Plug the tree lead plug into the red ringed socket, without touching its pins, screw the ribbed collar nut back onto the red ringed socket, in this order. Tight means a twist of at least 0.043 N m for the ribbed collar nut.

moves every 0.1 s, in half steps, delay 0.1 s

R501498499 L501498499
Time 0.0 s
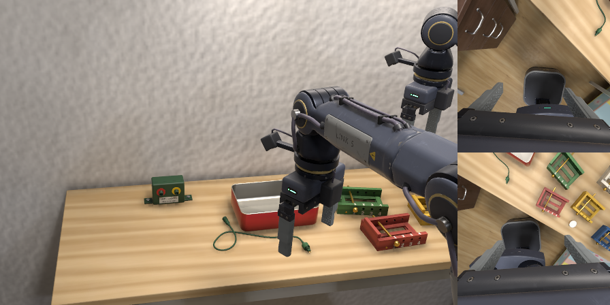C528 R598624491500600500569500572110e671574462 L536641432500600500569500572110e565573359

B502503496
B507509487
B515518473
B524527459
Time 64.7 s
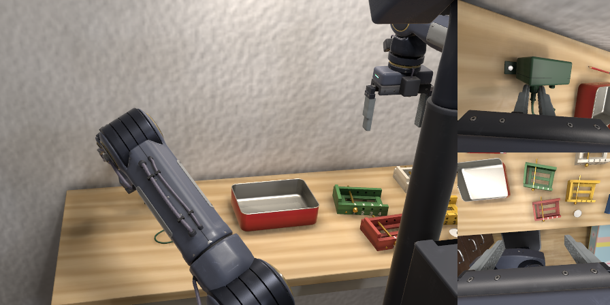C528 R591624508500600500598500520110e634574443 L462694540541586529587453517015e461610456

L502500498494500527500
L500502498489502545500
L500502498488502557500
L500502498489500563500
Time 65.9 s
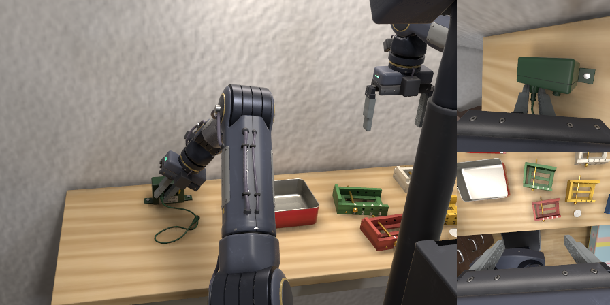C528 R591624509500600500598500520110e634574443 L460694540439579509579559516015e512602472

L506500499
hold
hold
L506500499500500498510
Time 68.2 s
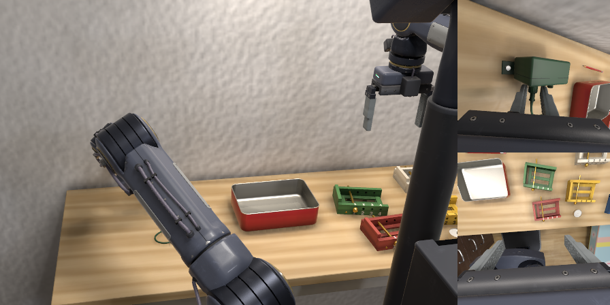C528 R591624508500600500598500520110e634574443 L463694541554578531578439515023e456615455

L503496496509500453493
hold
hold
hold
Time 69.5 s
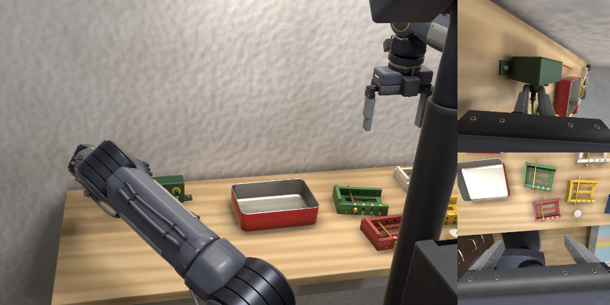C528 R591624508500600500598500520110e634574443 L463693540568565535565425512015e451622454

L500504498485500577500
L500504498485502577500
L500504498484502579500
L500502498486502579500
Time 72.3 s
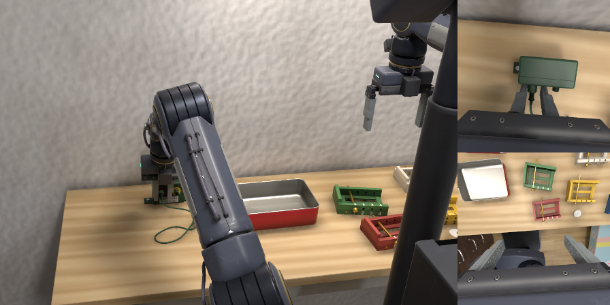C528 R591624508500600500598500520110e634574443 L462694540499598521598497519023e479599461

L502498498513500441500
L504498499508500461493
L504500499503500480500
hold
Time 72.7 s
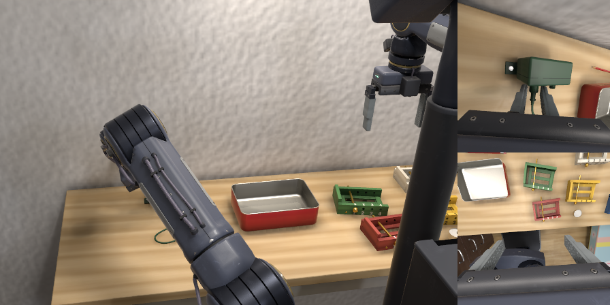C528 R591624508500600500598500520110e634574443 L462694540539587529588455517023e462609456

hold
L503500496500500500494
hold
L503500496500500500494
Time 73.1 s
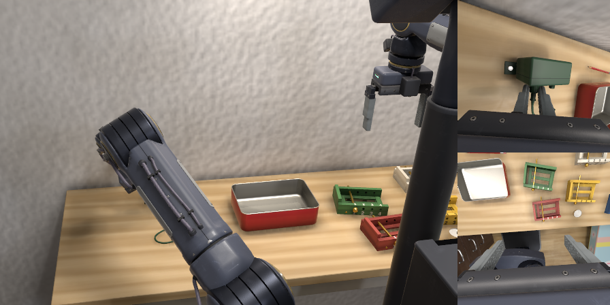C528 R591624508500600500598500520110e634574443 L462694540541586530587453517016e461609456

hold
L503500496497502508500
L503502496495502519500
L503502496492500537500
L501502496488500553500
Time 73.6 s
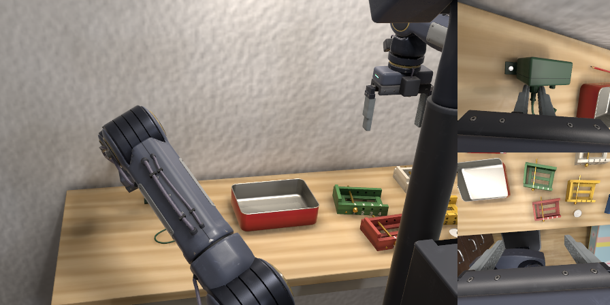C528 R591624508500600500598500520110e634574443 L462694540536589528589458517015e463608456

L501502496487500561500
L501502496486502565500
L501502496486502565500
L503502496486502565500
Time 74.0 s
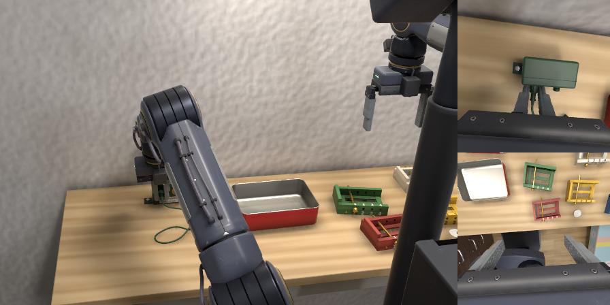C528 R591624508500600500598500520110e634574443 L461694540496598521598500520015e480599461

L503502496486502565500
L503500496487500563500
L503500496490500557500
L505500497491502545500
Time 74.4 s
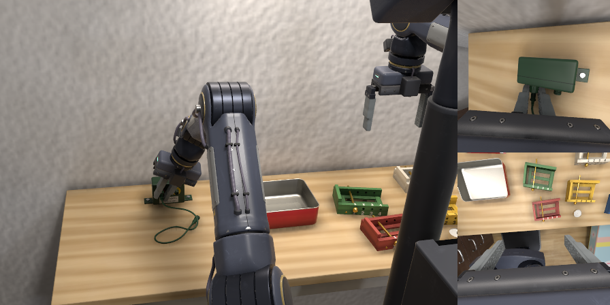C528 R591624508500600500598500520110e634574443 L460694540452587512587546517015e505599470

L505500497494502527500
hold
hold
L507500497500500500510
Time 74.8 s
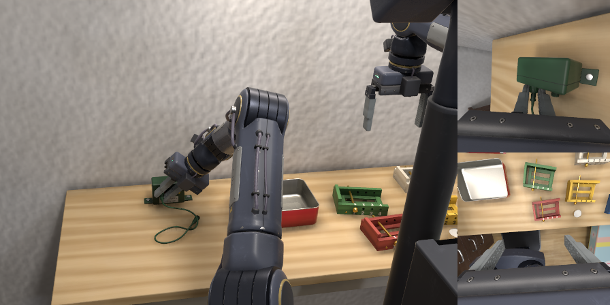C528 R591624509500600500598500520110e634574443 L460693540433574509574566515015e517604474

L507500497500500500508
hold
hold
hold
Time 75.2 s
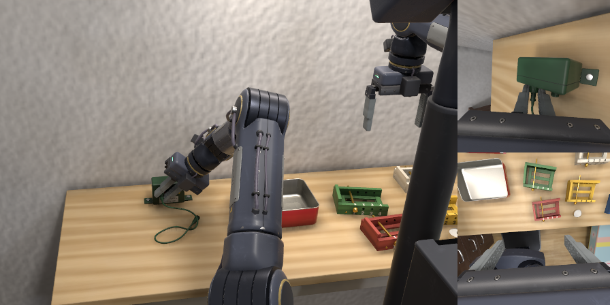C528 R591624508500600500598500520110e634574443 L460693540433573509574566515015e517604474

hold
hold
hold
hold
hold
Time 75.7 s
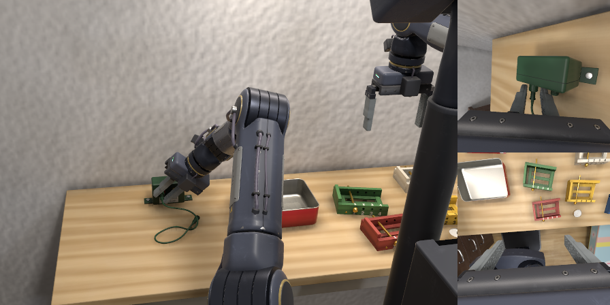C528 R591624508500600500598500520110e634574443 L461694540433574509574566514023e517604474

L500500500501500496500
L500500500503500482500
L500502498507500465500
L502504498511500441500
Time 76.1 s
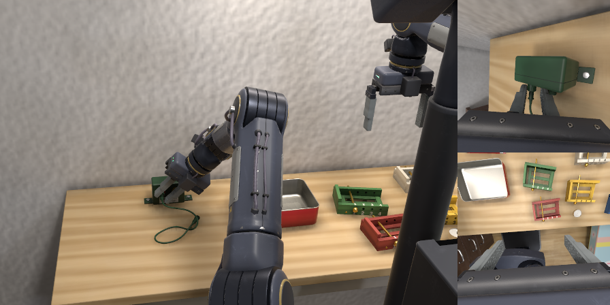C528 R591624508500600500598500520110e634574443 L461694540436577509577562515024e515603473

L504502499513500423500
L504500499517500416500
L504498501517500414500
L504498501517500414500
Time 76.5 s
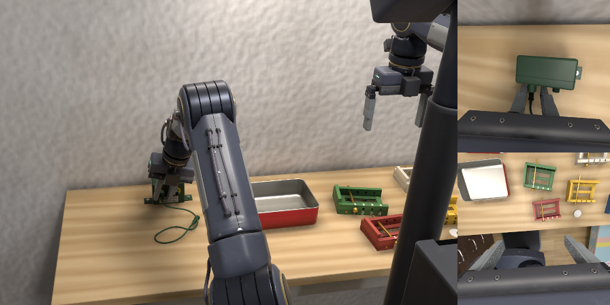C528 R591624508500600500598500520110e634574443 L462695540480597517597517519023e488598464

L504496499517500414500
L504496499517500412500
L504496499517500414500
L504496499515500427500
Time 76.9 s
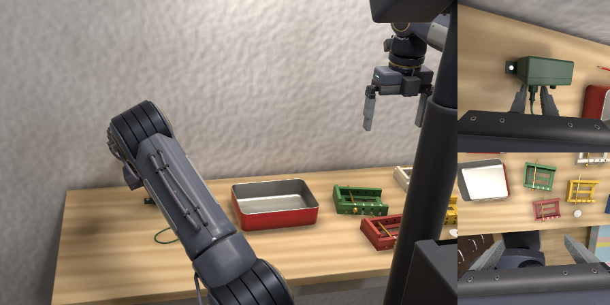C528 R591624508500600500598500520110e634574443 L463694540538588528588457517023e462608456

L502496498512500449493
L504498499506500473500
L503500496502500488500
L504500499501500496493
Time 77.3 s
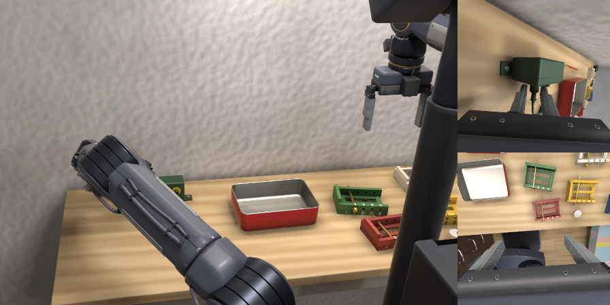C528 R591624508500600500598500520110e634574443 L463693540568565535565425512020e451623454

L502500498500500500494
hold
L502500498497500504494
L502502498496500514504
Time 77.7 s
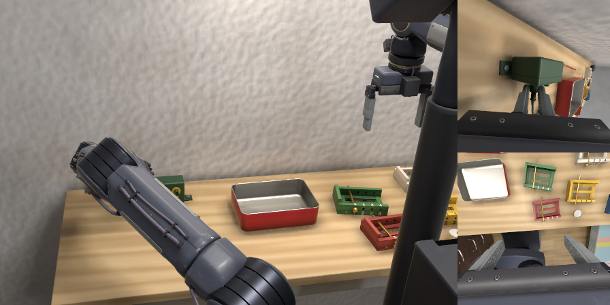C528 R591624508500600500598500520110e634574443 L463693540569564535564424512015e450623454

L500502498494500527500
L500504498491500547500
L500504498489500561500
L500504498486500565500
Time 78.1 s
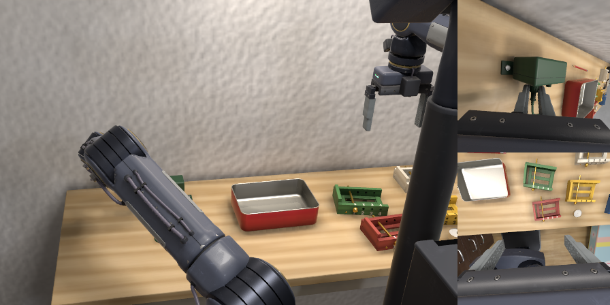C528 R591624508500600500598500520110e634574443 L463694540555577532578439515015e456615455

L501504496486502565500
L501502496486502565500
L501502496488502567500
L501502496488502565500
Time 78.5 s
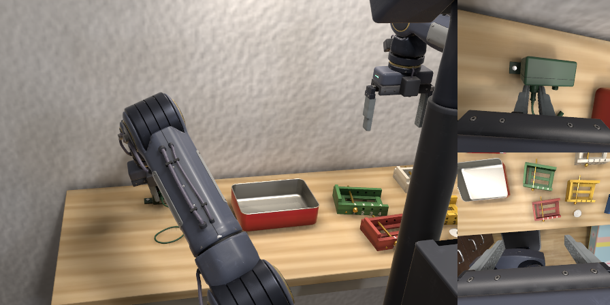C528 R591624508500600500598500520110e634574444 L462694540512596523597484519015e473601459

L501502496486502567500
L503502496486500565500
L503500496486500567500
L503500496486500565500
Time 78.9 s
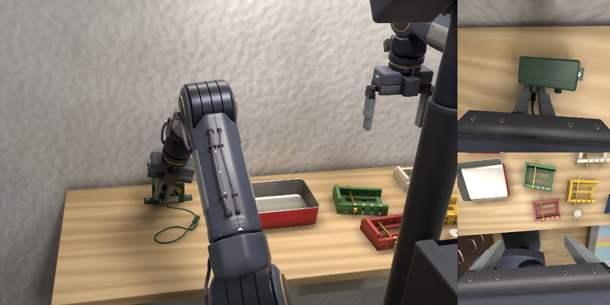C528 R591624508500600500598500520110e634574443 L461694540465593515593532519015e496598467

L502500498487502563500
L504498499488502553500
L506498499492500539500
L506498499497500522500
